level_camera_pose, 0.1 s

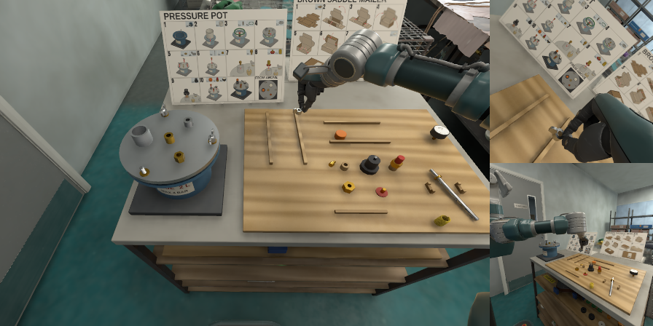R 167 409 527, -1 100 1, -28 -1 96, 0, tips 15 40 124, 17 53 126, 6 45 63, -10 42 56, -22 41 51. Base. Head 0 52. Camera 538, 0 79 62, 100 0 0
R542602382499600501472499596000t500500500i500500500m500500500r500500500l500500500 B500500500 E500500

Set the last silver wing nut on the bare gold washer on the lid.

R530598375499600501460499592000t502513495i502485494r499501499l501499501
